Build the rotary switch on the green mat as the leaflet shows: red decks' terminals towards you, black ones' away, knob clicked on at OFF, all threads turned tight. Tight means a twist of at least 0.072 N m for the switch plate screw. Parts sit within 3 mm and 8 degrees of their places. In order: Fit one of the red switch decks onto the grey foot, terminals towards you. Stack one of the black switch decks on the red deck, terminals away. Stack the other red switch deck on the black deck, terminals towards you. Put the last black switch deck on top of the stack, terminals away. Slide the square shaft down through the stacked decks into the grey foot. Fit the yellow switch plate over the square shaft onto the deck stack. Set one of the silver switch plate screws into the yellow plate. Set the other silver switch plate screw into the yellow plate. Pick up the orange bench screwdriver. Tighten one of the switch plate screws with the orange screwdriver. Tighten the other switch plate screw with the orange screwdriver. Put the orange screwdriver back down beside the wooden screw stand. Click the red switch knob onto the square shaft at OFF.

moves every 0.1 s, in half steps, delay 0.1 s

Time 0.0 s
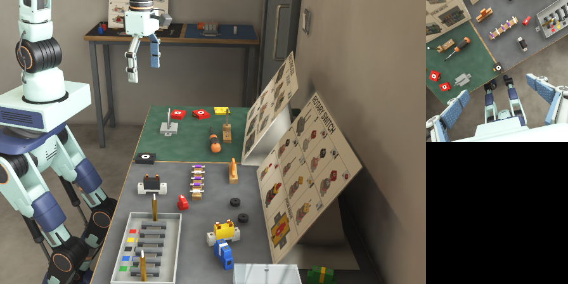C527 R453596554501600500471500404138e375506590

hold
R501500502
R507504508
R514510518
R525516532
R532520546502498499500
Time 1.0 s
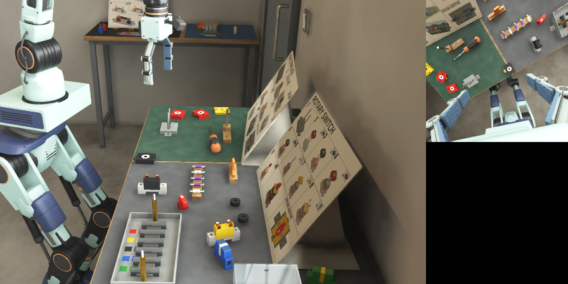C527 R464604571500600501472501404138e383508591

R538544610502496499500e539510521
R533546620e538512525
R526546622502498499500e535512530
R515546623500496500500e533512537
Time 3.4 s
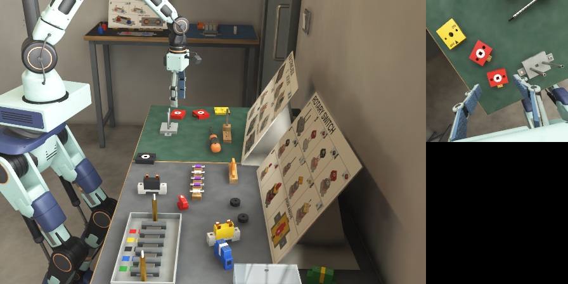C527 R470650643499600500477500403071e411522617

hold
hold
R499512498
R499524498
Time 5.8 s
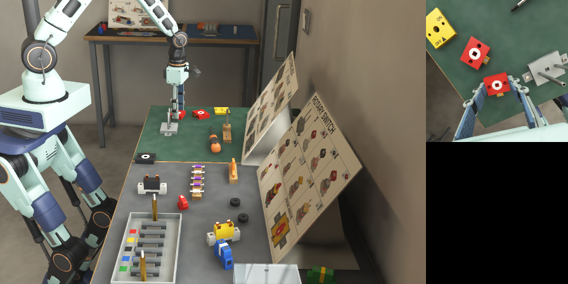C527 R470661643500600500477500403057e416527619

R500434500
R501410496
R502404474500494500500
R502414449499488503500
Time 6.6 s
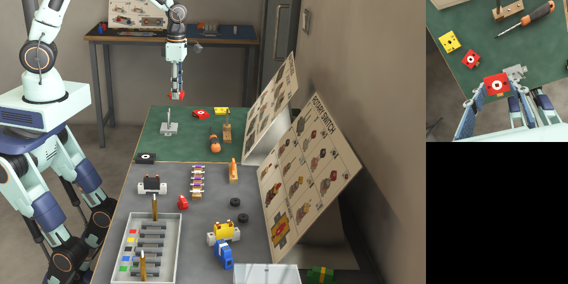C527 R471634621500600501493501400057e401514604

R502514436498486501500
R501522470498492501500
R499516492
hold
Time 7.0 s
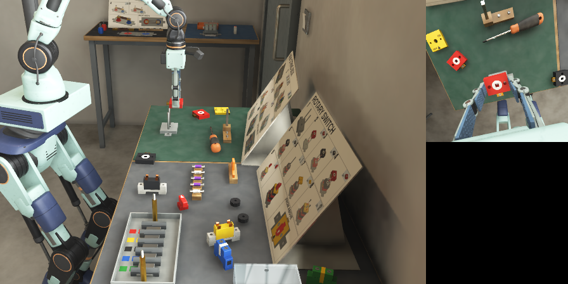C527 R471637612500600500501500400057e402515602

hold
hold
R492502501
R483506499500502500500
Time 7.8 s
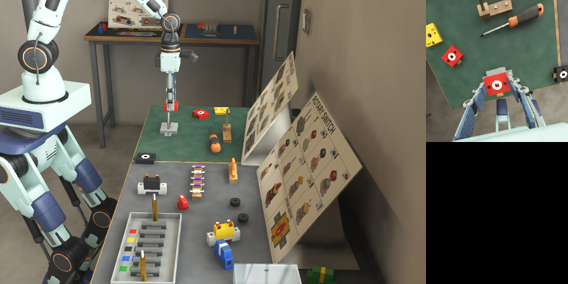C527 R466640612500600500500500400057e400514602

R494520500
R498526501
R501540502
R503554501
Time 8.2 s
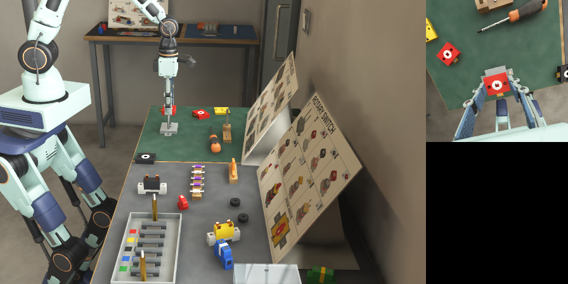C527 R465645612500600500500500400057e401514602

R502556499
R502552499e533520510
R502538499e525516511
R502524499
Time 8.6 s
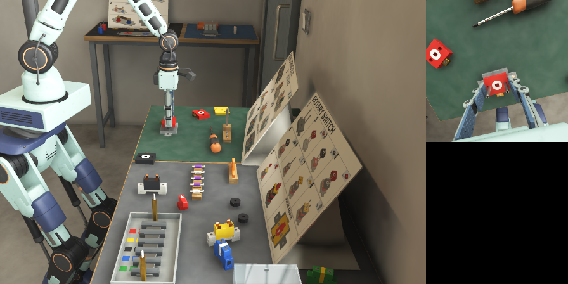C527 R465657612500600500500500400057e410520604

R502510499
hold
hold
R503504501500500500519
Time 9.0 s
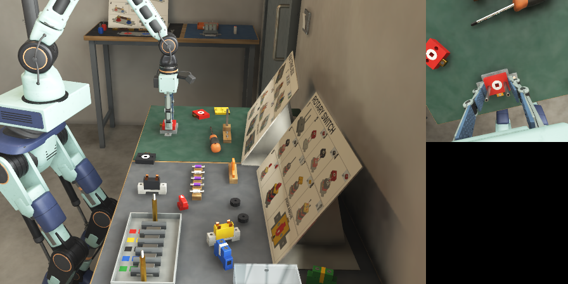C527 R465658612500600500500500400057e410520604

hold
hold
hold
hold
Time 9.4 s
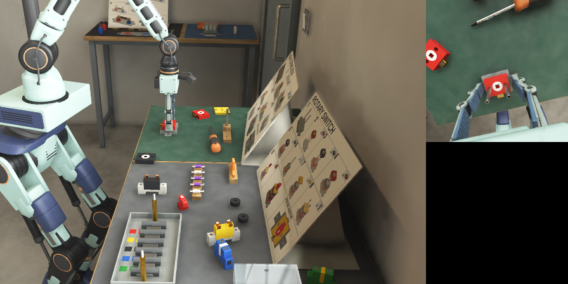C527 R465659612500600500500500400076e411520604

hold
R499492498
R499476498
R499448498
R499418496500496500500
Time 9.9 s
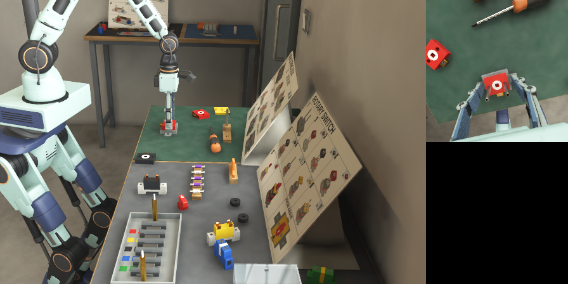C527 R465655612500600500500500400076e407518603

R494408477500482500490
R489418447500460500500
R483444422501440502500
R479470404501428502500
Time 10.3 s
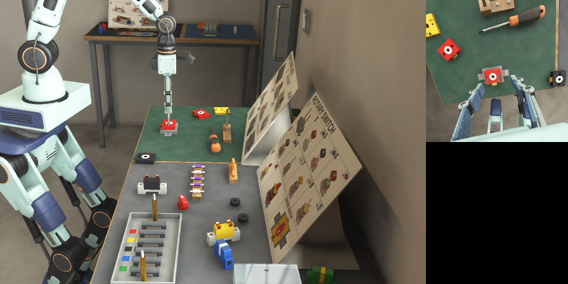C527 R463637604501600500520500402066e394511598

R478492400500424500500
R478500400500424500500
R478500402498424501500
R478502400498424501500
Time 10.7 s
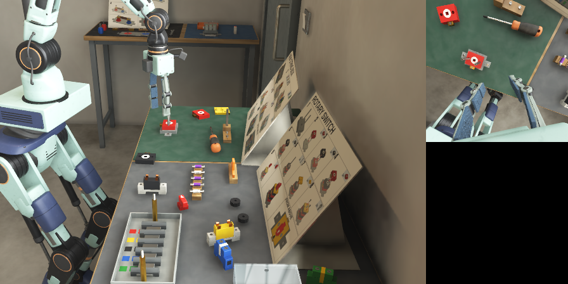C527 R458634582501600501570500428066e390510590

R478504400500422500500
R478508402500424500500
R481530416498434501500
R486564439497452499500
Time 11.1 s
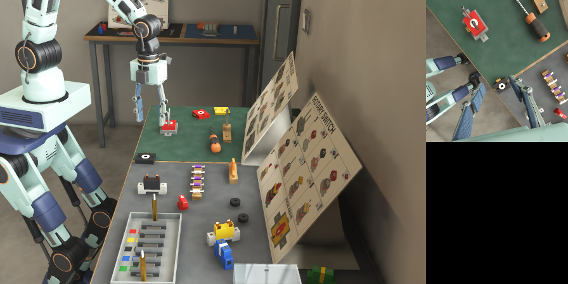C527 R454635563500600501596500471066e389510585

R493574466497472499500
R498560488498488501500
R500532500
R501512502
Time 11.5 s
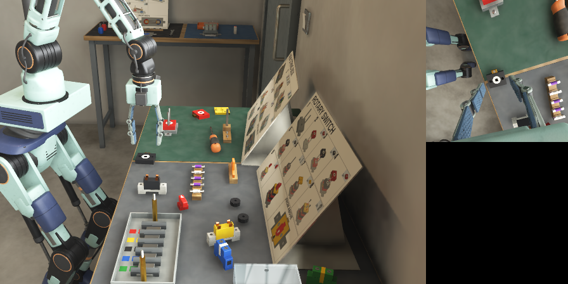C527 R452649554500600500600500495066e397515577

R500502500
hold
hold
R497510499
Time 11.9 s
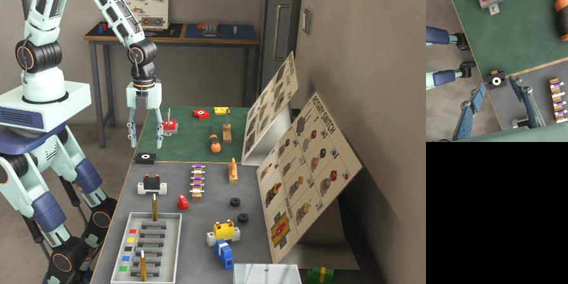C527 R452650554500600500600500495066e398515577

R496524495
R495536491
R496542493
R497538497
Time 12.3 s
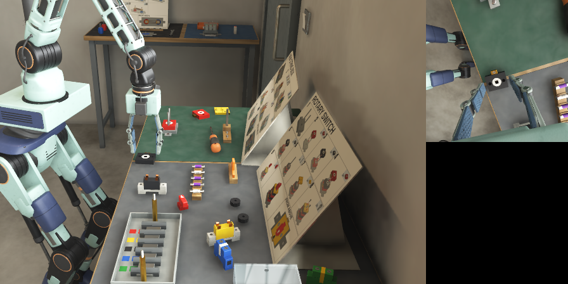C527 R451656553500600500600500495066e400517575

R499528498
R500514500
hold
hold
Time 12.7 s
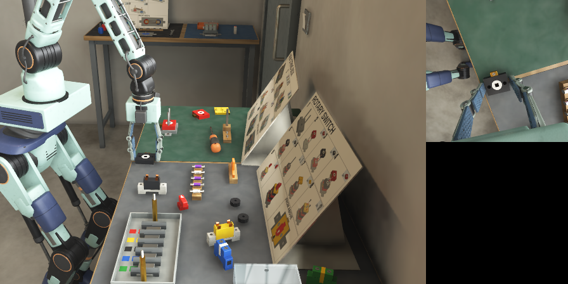C527 R451661553500600500600500495066e404520573

R500500500499500498460
R500500500500500500460
R500500500500500500460
R502500499500500500460
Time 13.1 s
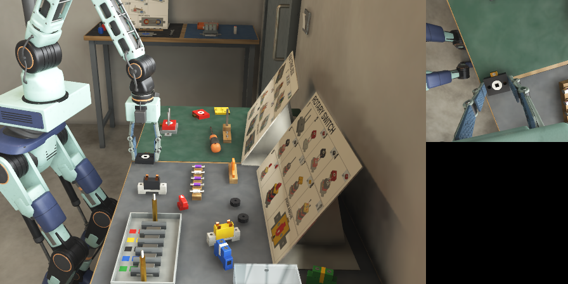C527 R451661553500600500600500495057e404520573

R500500500500500500490
R500500500500500500490
R500500500500500500490
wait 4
R500484500
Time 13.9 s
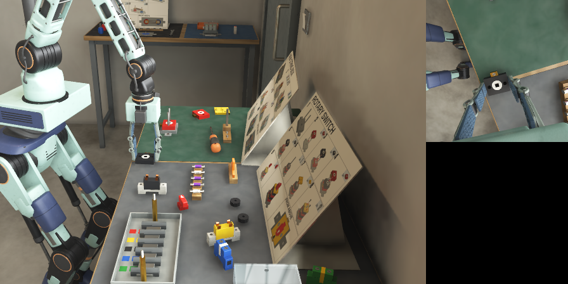C527 R451661553500600500600500495057e404520573

R500466500
R500436500
R501412504500504500500
R508404525500518500500
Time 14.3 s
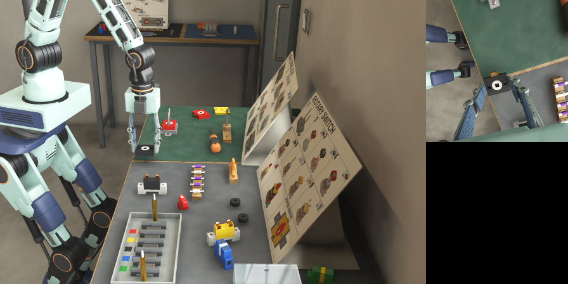C527 R451648553501600500600499494057e395514577

R516414547501536502500
R526442573501554502500
R532470591502566499500
R533490601502572499500
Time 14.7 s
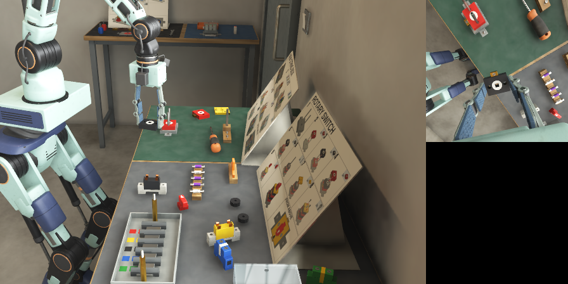C527 R455635565501600500593499464057e390511585

R535498600500574500500
R535502600501576502500
R534502598502574499500
R533502599502574499500
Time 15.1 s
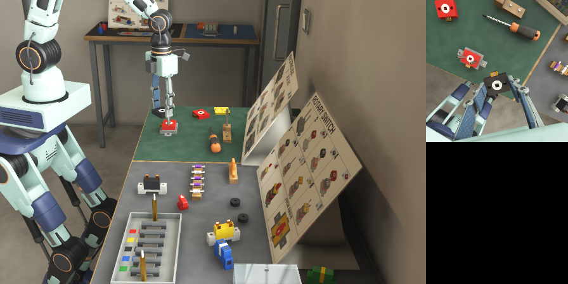C527 R463634587500600499560500420057e393511592

R532500597502574499500
R531500589502566499500
R524502574502556499500
R516512547500538500500
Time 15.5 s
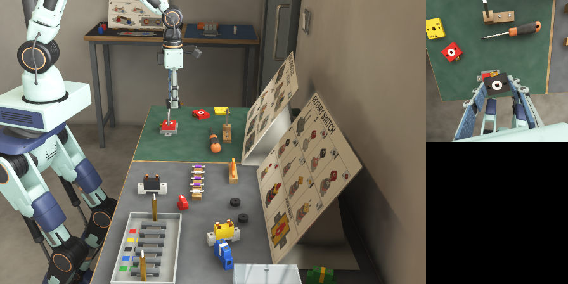C527 R470635609500600500508500400057e400514600

R508518523499520498500
R502514506
R500504500
R500500500
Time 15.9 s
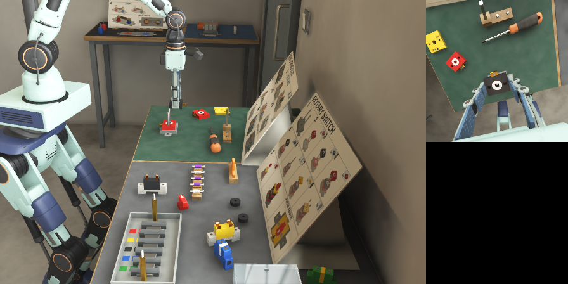C527 R471637612501600500499500400057e402515602

hold
hold
R491502499
R483506499
R479508499
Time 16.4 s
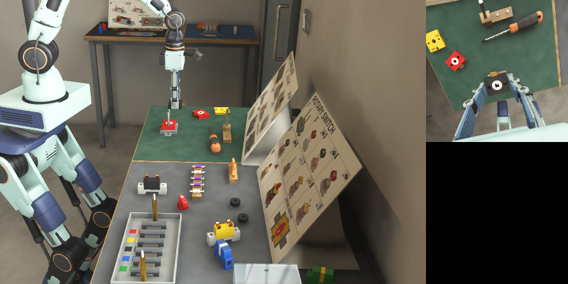C527 R470638612501600500499500400057e401514602

R479508501
R479508501
R481510500501500502500
R489514499
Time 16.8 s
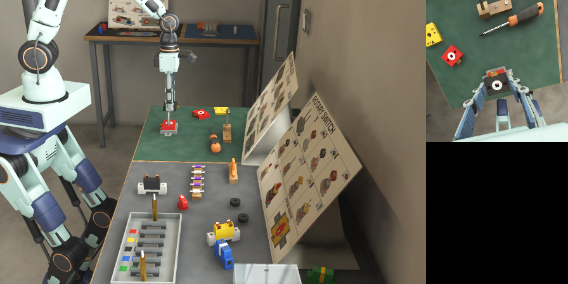C527 R465640612501600500499500400057e399513602

R497520499
R500530500e518508509
R500538500e523512511
R500546500
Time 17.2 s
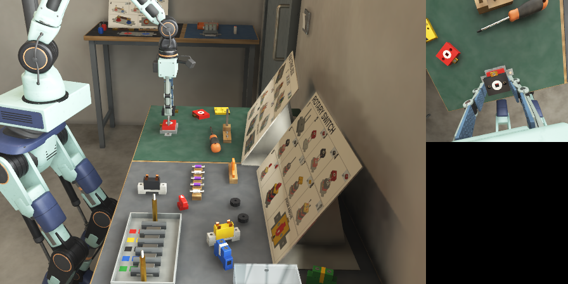C527 R465645612500600500499500400057e401514603

R500546500
R500534500
R500522500
hold
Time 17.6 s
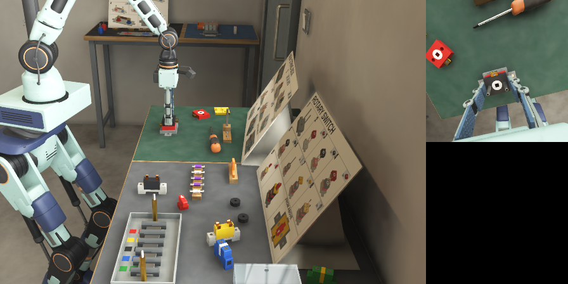C527 R465654612500600500499500400057e407518604

hold
R500502500500500500519
hold
hold
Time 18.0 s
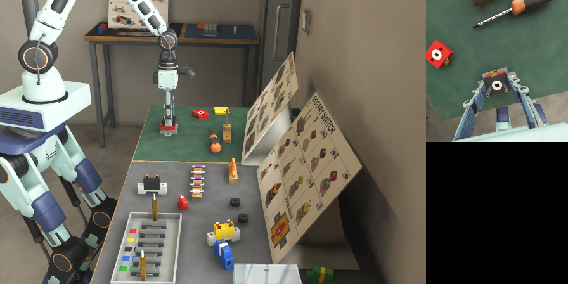C527 R465654612501600500499500400058e408518604

hold
R500500500
hold
R500498500
R500484500
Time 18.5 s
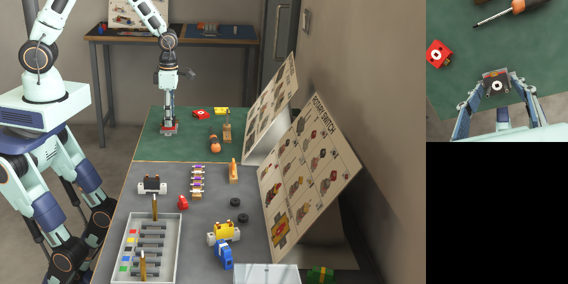C527 R465655612500600500499500400076e408518604

R501462502
R506432506500496500500
R514414518500490500490
R537426543500480500500
